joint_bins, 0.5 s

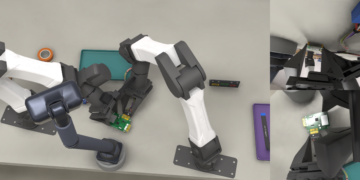R joints 50 28 103 65 68 59, 165 -16 21, -45 5 -89, 19 98 -5, 31. L joints 63 -18 152 9 63 -29, 129 36 16, -16 -68 -72, 98 -21 -2, 49. Camera -443 -225 1396, 44 13 -89, 25 -97 -2

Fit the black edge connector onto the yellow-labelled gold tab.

129 127 132 127 124 133 72 128 128 128 129 126 127 132
